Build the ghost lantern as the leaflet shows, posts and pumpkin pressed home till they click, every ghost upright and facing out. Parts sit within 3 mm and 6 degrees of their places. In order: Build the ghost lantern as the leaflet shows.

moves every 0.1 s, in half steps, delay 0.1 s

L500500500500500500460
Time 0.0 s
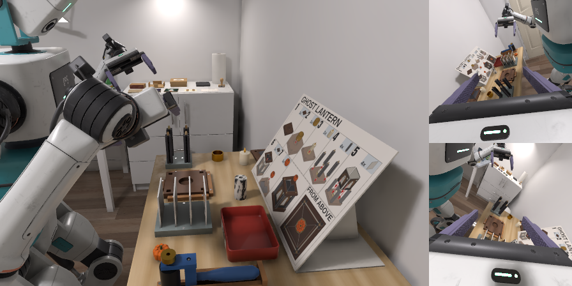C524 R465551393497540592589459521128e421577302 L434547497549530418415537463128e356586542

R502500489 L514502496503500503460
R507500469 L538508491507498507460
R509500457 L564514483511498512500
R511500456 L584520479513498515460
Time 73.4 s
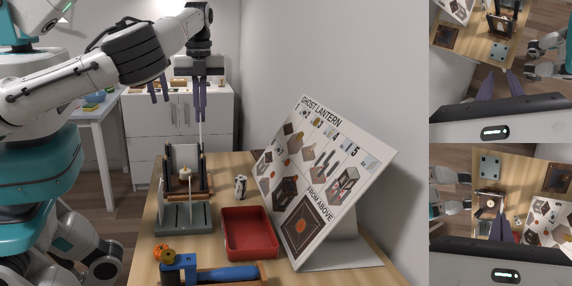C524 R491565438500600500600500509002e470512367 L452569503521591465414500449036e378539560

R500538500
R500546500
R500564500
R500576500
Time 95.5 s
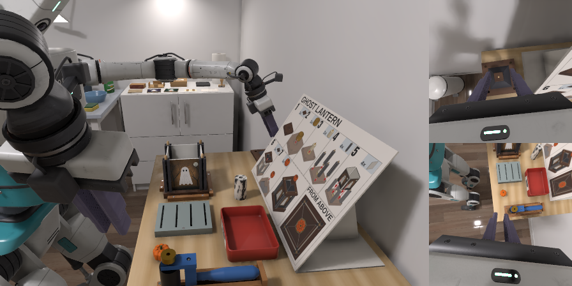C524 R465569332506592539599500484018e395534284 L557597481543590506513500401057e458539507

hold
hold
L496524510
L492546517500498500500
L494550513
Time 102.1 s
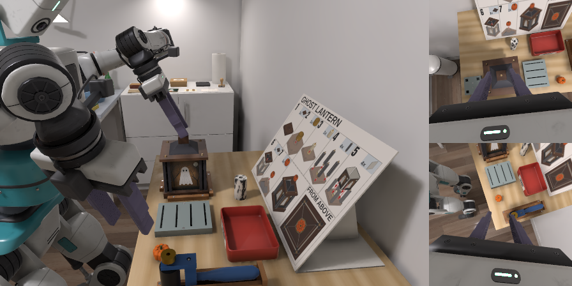C524 R468577343515592536592500462058e395535284 L480571437544590504509500400053e455517509

R514552556501536499500 L503460583
R513554555500536500500 L502480599
R512554552500538500500 L504492606
R512556549501538499500 L504500606
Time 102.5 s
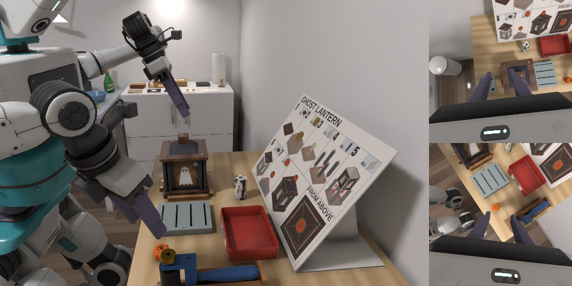C524 R471588356524592530578500438058e399536285 L480563456544590504509500400053e446517525

R511558542501536499500 L502504605
R507558536501532499500 L502506605e419526572
R505546524501526499500 L502508605
R503532511500518500500e517504505 L504508600
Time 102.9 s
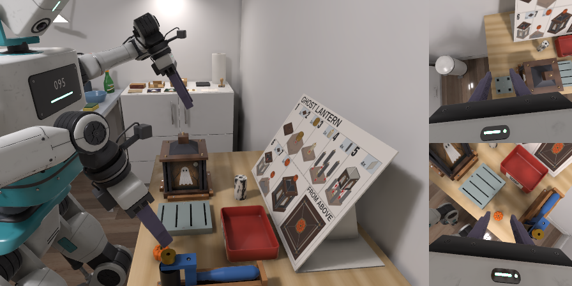C524 R473601365532592523560500420058e408539287 L481564480544590504509500400053e429524543

R502518504 L503506583
R500504500500502500500 L502504561
R500500497 L500502533
hold
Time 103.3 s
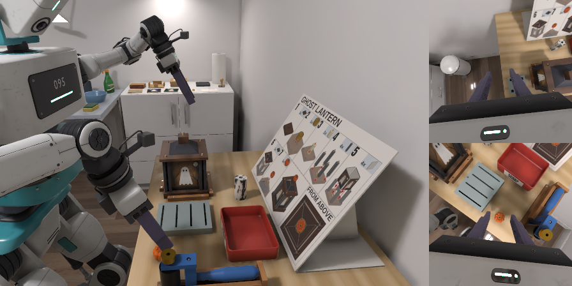C524 R473604366533592521555500416058e410540288 L481566496544590504509500400053e413529553

hold
R500500500
L500500500
hold
R500504500
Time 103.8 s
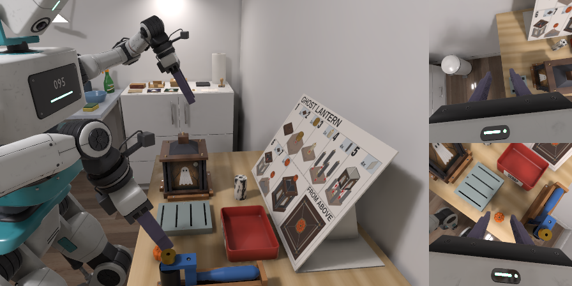C524 R473604365533592521555500416058e410540288 L481566496544590504509500400053e412530553

R500526503500504500500
R502548504500506500500
R500550503500506500500
R500540500
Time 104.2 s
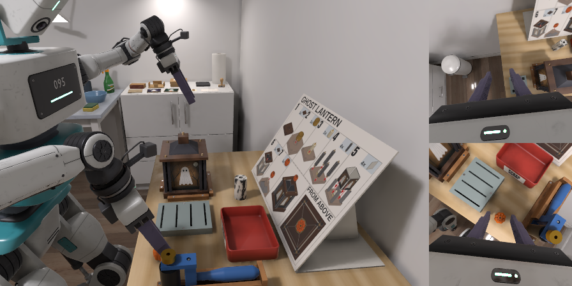C524 R473611366533592520552500415058e411542289 L481566497544590504509500400053e412530553

R500522500501502499500
R500508500
hold
hold
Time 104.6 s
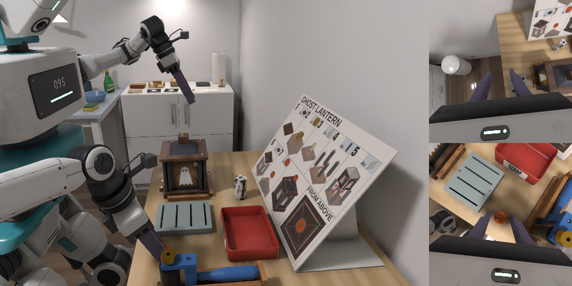C524 R473615366534592520551500414058e411544289 L481566496544590504509500400053e412530553

R500500500500500500460
R500500500500500500460
R500500500500500500460
hold
R500500500500500500460
R500500500500500500490
R500500500500500500490
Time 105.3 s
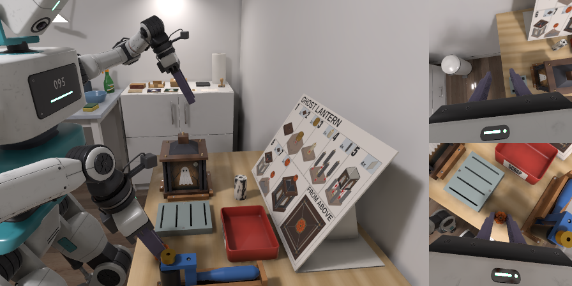C524 R473615366534592520551500414035e411544289 L481566496544590504509500400053e412530553

R500500500500500500490
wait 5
R502476507
R502450518500502500500
R502436540e542478519
R504432561e564472531
